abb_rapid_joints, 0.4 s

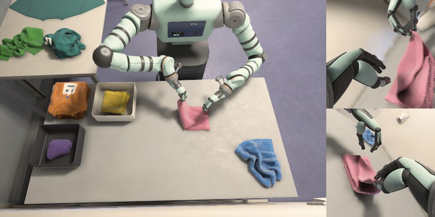R joints 102 54 -100 137 44 -76 121, 434 -32 868, 19 11 -97, 84 50 22, 0, tips 14 35 103, 19 48 105, 3 47 104. L joints 25 42 -21 125 61 -47 11, 490 92 854, 37 -42 -83, -55 62 -56, 20, tips 12 -23 104, 18 -56 105, 3 -56 105. Torso joints 174. Base. Camera 926 -114 1797, -42 -2 -91, 2 100 -3
T_ROB_R: MoveAbsJ [102.4,54.1,-100.4,137.3,44.1,-75.6,120.7], vmax, fine, tool0;
T_ROB_R: g_MoveTo 0.0;
T_ROB_R: Set_thumb [14.0,35.1,102.6];
T_ROB_R: Set_index [18.6,48.1,104.8];
T_ROB_R: Set_middle [3.5,46.9,103.8];
T_ROB_L: MoveAbsJ [25.0,41.8,-21.4,124.5,60.8,-47.3,10.9], vmax, fine, tool0;
T_ROB_L: g_MoveTo 20.1;
T_ROB_L: Set_thumb [12.1,-23.1,104.4];
T_ROB_L: Set_index [18.0,-55.9,105.3];
T_ROB_L: Set_middle [3.3,-55.6,105.3];
Set_torso [174.3];
Set_base [0.0,0.0,0.0];

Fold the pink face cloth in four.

T_ROB_R: MoveAbsJ [100.2,59.4,-101.5,140.8,38.2,-70.8,116.5], vmax, fine, tool0;
T_ROB_R: Set_thumb [14.7,45.3,98.6];
T_ROB_R: Set_index [17.2,38.8,101.2];
T_ROB_R: Set_middle [3.6,44.7,102.8];
T_ROB_L: MoveAbsJ [17.3,34.5,-21.2,128.7,48.1,-47.5,13.4], vmax, fine, tool0;
T_ROB_L: g_MoveTo 29.0;
T_ROB_L: Set_thumb [12.8,-18.6,104.4];
T_ROB_L: Set_index [18.1,-59.9,105.4];
T_ROB_L: Set_middle [3.3,-60.4,105.3];
Set_base [0.2,0.1,0.0];
